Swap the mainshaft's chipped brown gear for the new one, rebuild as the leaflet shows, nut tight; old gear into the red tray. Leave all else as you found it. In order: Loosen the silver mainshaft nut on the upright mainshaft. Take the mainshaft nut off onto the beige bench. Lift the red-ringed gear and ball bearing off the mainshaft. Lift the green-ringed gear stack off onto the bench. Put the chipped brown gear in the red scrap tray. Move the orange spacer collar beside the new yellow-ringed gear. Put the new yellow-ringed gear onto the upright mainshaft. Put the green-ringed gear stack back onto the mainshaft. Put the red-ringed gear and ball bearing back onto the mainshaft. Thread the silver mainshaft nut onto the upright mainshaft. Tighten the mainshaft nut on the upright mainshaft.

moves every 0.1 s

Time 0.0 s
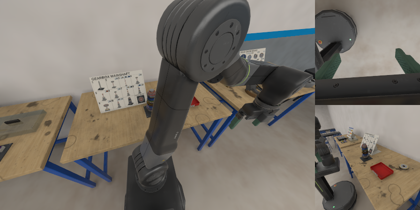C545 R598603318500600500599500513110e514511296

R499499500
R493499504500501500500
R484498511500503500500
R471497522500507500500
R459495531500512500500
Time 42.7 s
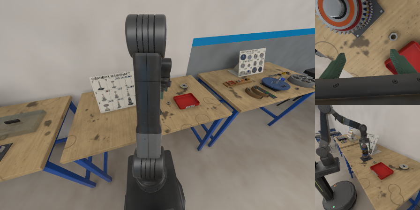C545 R511626405500600500541500591094e492517328

R454476496500518500500
R455488503499518500500
R462498507499516500500
R477506505500511501500
R490511502500506501500
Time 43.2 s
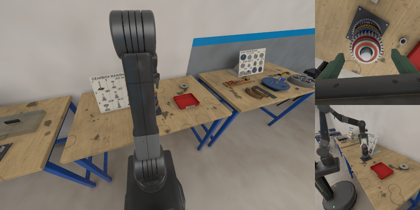C545 R491621406501600500566500576094e486516325

R498516499
R500518499
R501511499
hold
hold
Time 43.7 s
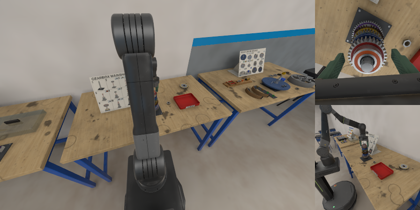C545 R491627406500600499567500574094e485518329

R500499499501500500460
R500500499501500500460
R500500499500500500460
R500499499
hold
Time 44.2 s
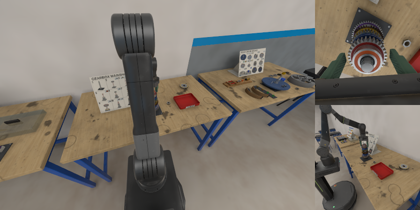C545 R491627406500600500567500574077e485518329

R500499498500500500460
R500499499500500500490
R500499499500500500490
R500499499500500500490
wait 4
R500490499
R500481499
R500471499
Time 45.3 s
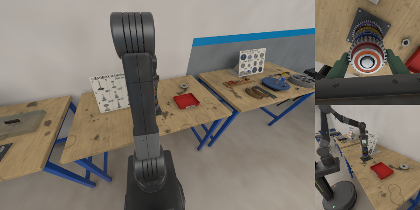C545 R491623406500600499567500574073e485517327

R500465498
R500468499
R500476499
R500487499
hold
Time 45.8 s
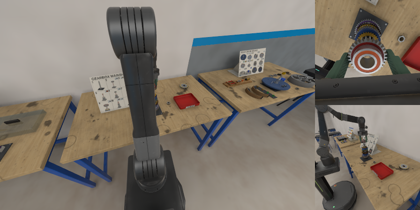C545 R490611406500600500567500574073e486515321

R500497499
hold
R501497499
R507495496500503500500
R514494491501508500500
R521494487501513500500
R525496485500516500500
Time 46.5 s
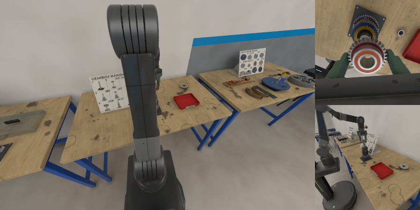C545 R496610403500600500575500567073e488514318

R527500485500518500500
R526503485500518500500
R524507485500518500500
R523510486500519500500
R523515487500519500500
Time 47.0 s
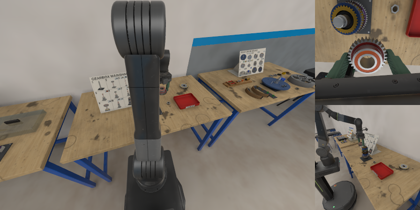C545 R509614396500600500593500538073e492513315

R522518487500518500500
R521522487500518499500
R520525487500519499500
R519530488500519500500
R518534489500518500500
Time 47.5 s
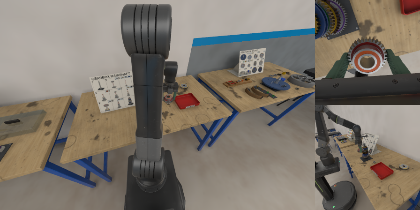C545 R521628389500600500600500504073e496514320

R518536489500518500500
R517538489500519500500
R516541489500519500500
R515542490500518500500
R514541491500518500500
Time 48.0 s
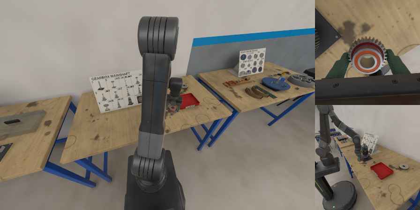C545 R530651384500600500595500470073e502520333

R512538492500518500500
R508530493500516500500
R504520496500512499500
R501512498500507499500
R500509498
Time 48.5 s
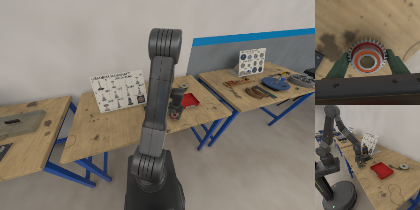C545 R534667382500600500585500447073e507528345

R500506499
R499506499500500500521
R499503499
hold
hold
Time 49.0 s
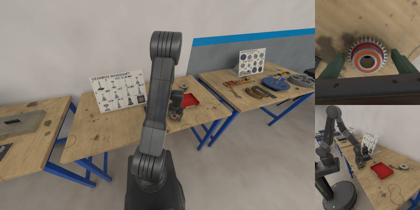C545 R534670382500600500584500446094e508530347

hold
hold
R499489499
R499479499
R499477499502501500500
R496480498503502499500
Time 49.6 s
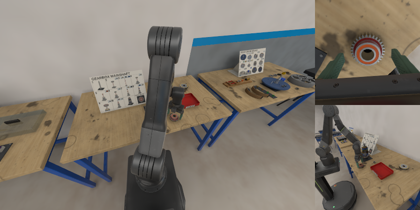C545 R534663382500600501584501445094e506526342

R487476496505504496500
R476468493508507494500
R468463491510508493500
R464461491510508493503
R461462493509508492500
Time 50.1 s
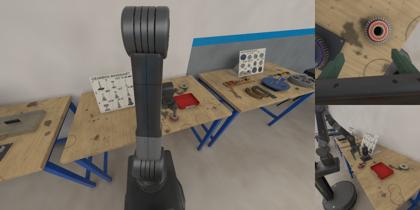C545 R519645379513598516576500435095e494514321

R460463495509508492505
R459465499510509492500
R458468504510510491503
R457472510510510490500
R459477517510510489503
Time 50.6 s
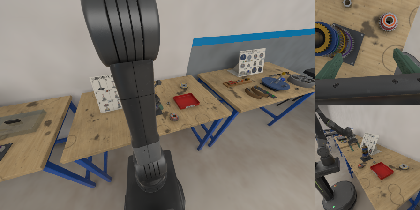C545 R497628381534590528564500423105e486510302

R463485524510511488500
R467493530510511488500
R474502535509510487500
R482508537508510487500
R494515534507509488500
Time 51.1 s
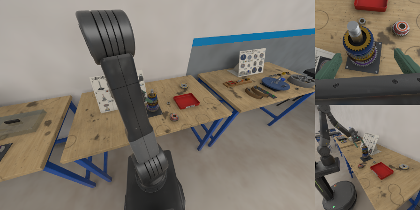C545 R483627398560573532548499412105e472516320

R506519527506508490500
R516520518504505494500
R519519511
R518516507
R515514505
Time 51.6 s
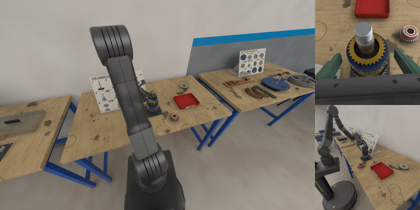C545 R491637406567567531542500409105e467524336

R509508503
hold
R501499499
R501499499500500500460
R501499499500500500460
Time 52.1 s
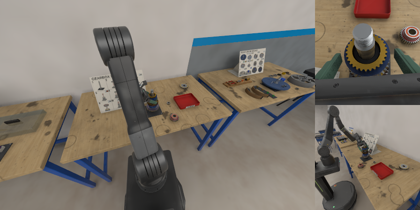C545 R492639407567567531543500410105e468525338

R500499499500500500460
R500499499500500500460
R500499499501500500460
R500499499501500500490
R500499499500500500490
R500499499500500500490
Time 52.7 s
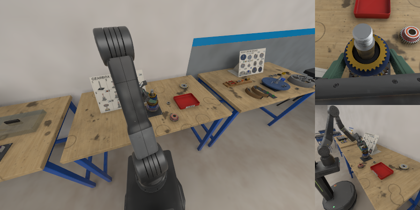C545 R492639407567567531543500410082e467525338

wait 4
R500497499
R500494499
R500488499
R500480499
R500472499
R500467499
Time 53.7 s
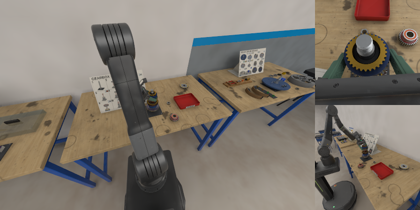C545 R492633407567567531543500410082e469522333

R499462498
R499462499
R499464499
R499467499
R499474499
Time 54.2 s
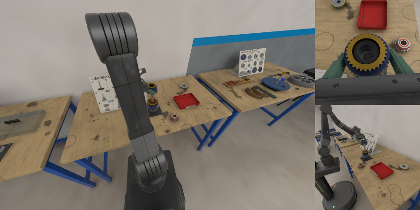C545 R492615407567567531543500410082e474517322

R500481499
R500488499
hold
hold
hold
hold
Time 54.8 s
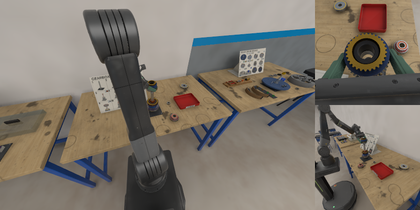C545 R492611407567567531543500410082e475516320

R494495496
R486493493
R477492489501499499500
R471494486
R467500484
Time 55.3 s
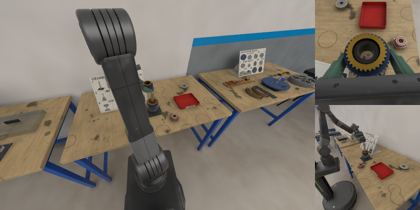C545 R483610403567567532543500410082e472515318

R465506484
R467514485500499500500
R470520486
R475526487
R478529488
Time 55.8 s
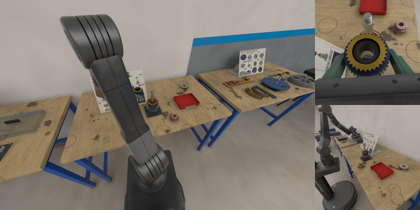C545 R467620396567567533544500410082e462518320

R480531490
R482532491500499499500
R484534492
R486534492
R488534492
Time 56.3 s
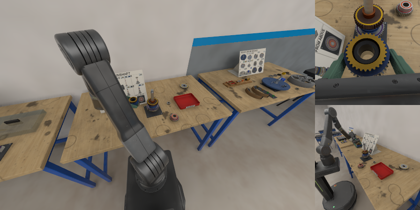C545 R457639392567567533545500411082e449527328

R488534493
R489535494501499500500
R490534494
R493532494
R494528496
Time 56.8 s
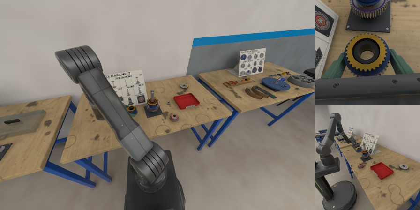C545 R452660390566567534546500411082e436539336

R497520498
R499512498
R501506498
R501503498
R501502499
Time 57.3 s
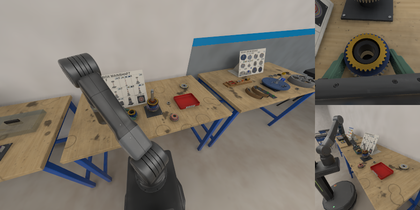C545 R451668389566567534546500411082e431545339

R501504500500500500524
hold
hold
R501500499
hold
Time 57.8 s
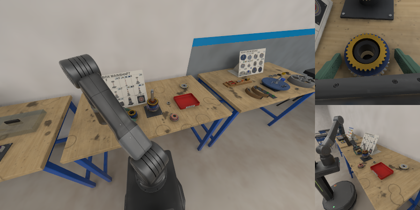C545 R451670390566567534546500411106e431547340

hold
hold
hold
R501499499
hold
R502499499
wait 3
R495492496
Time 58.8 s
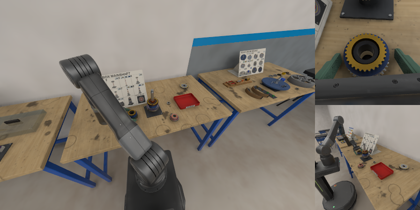C545 R451670390566567534546500411106e431547340

R488486493
R484482490
R486482491
R496482496
R509481502
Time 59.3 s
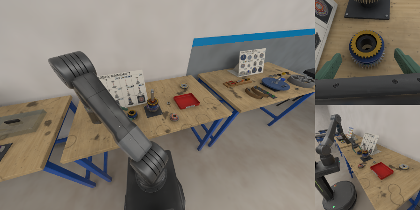C545 R445661386566567534546500411106e431541333

R524478509500501500500
R534474514
R540473516500501500500
R542474517500501500503
R542476518
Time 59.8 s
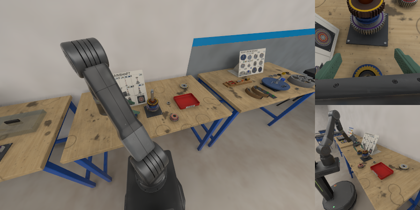C545 R462649393566567533544500410106e447531334

R543477518500501500504
R543479517
R541483517
R533490514501501499500
R524498510
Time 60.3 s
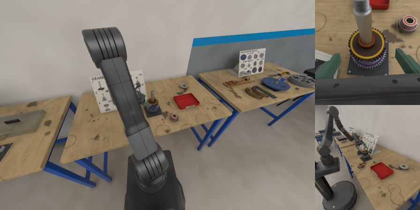C545 R483640403567567532543500410110e462526336

R519507508
R518514507
R516515507
R513512505
R508507502
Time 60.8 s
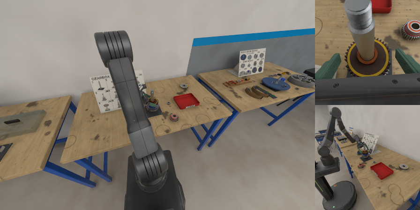C545 R492646407567567532543500410110e465529343

hold
R500499499
R500499499500500500460
R500499499500500500460
R500499499500500500460
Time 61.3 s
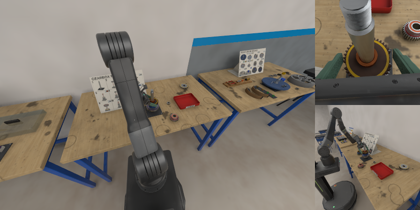C545 R492646407567567532543500410093e466529344

R500499499500500500460
R501499499500500501490
R501499499500500501490
R501499499500500500490
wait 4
R501490499
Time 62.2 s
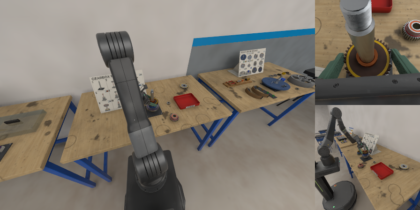C545 R492646407567567532543500410093e466529344

R501480499
R500470498
R500466498
R500462498
R500461498
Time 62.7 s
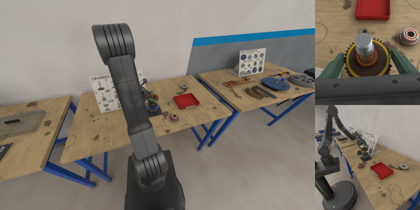C545 R492633407567567532543500410093e469522333

R500463498
R500465498
R500464498
R500465498
R501469498
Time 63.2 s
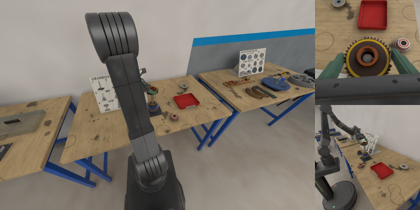C545 R492615406567567531543500410093e474516322

R503475500
R514479504501498499500
R527483507501497499500
R540489509501497500500
R547497510500497500500
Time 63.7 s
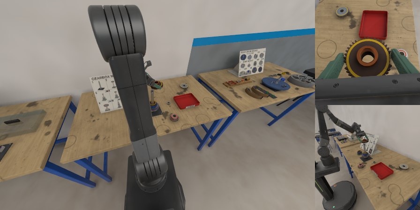C545 R503606409566567534546500411093e480514317

R549506511500497499500
R548515511500497499500
R544522510
R542527508501498500500
R539531508501498500500
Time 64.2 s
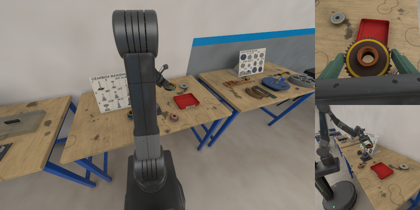C545 R528616416564567537550500413093e489516326

R537534507500498500500
R534536507
R532538506500499500500
R529538506501499500500
R526536505501499500500
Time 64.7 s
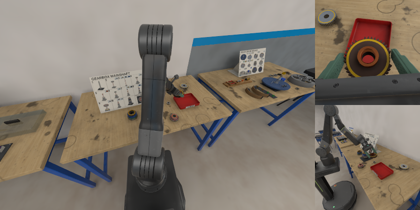C545 R546637420563567539552500415093e500525342

R518528503
R511519501
R503508499
R500501498
hold
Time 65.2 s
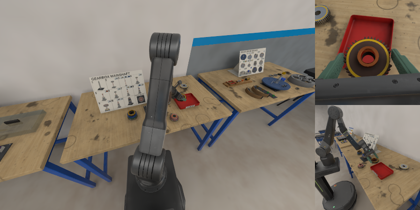C545 R552646421563567539553500415093e507531349

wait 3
R498496499
R497496499
hold
hold
R499497498
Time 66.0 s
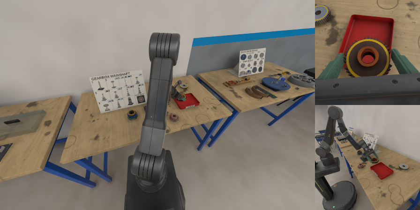C545 R552646421563567539553500415093e506531349

hold
R503499501
R510503505
R520508512500499499500
R529512519
R534515522501500499500
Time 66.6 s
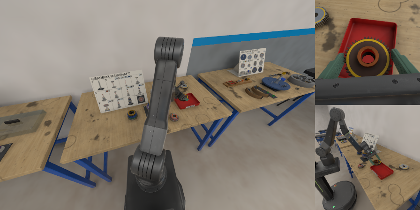C545 R560651427563567539553500415093e512536354

R534517521
R525518515
R513519507
R504518502
R499517499
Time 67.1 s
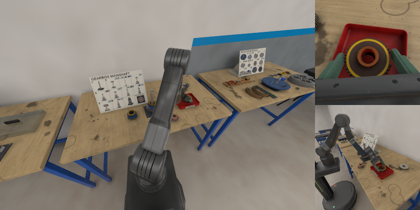C545 R572662434563567540553500415093e522547362

R498513499
R499507499
R500504499500500500514
R499500498500500500511
R499500498
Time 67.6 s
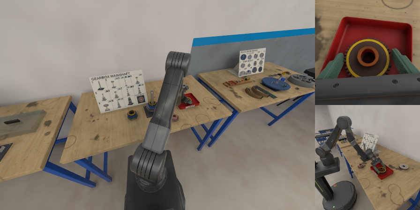C545 R572667434563567540553500415106e523551365

hold
hold
hold
R499499499
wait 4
R499494498
R500489498
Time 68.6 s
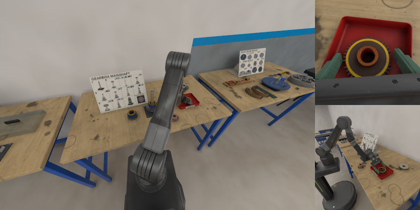C545 R572667434563567540553500415104e523550364

R500487498
R500489498
R499493499
hold
hold
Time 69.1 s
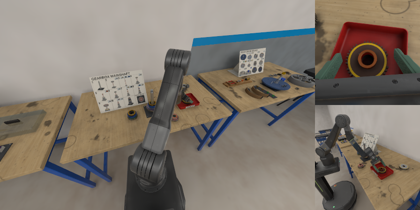C545 R572663434563567540553500415104e522548362

R499499499500500500460
R499499499500500500460
R499498499500500500460
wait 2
R499499499500500500460
R499499499500500500460
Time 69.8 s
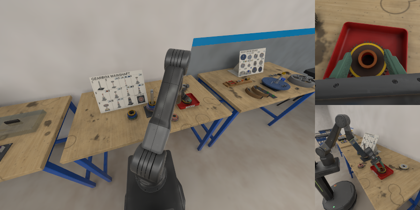C545 R572663434563567539553500415064e522548362

R499499499500500500460
R500499499500500500460
R500499499500500500490
R499499499500500500490
R499499499500500500490
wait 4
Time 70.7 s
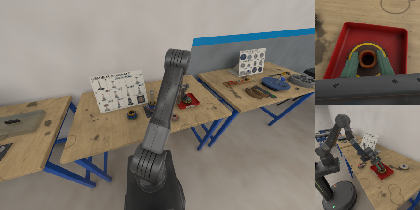C545 R572663434563567539553500415036e522548362

R499492499
R499484499
R499478498
R499477499
R498480503500499499500
